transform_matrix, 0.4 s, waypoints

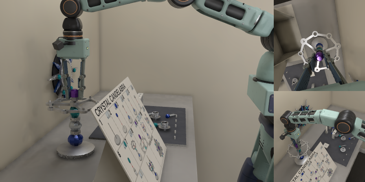R 704 113 1017, 0 0 -100, 100 3 0, 29. Base. Camera 337 1082 1268, 15 -96 -23, -99 -16 2
matrix: -0.034 0.999 -0.003 0.704 0.999 0.034 0.000 0.113 0.000 -0.003 -1.000 1.017; gripper: 0.029
base: 0.000 0.000 0.000

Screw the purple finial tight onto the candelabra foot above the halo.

matrix: 0.750 0.662 -0.002 0.705 0.662 -0.750 0.000 0.113 -0.001 -0.001 -1.000 1.014; gripper: 0.021
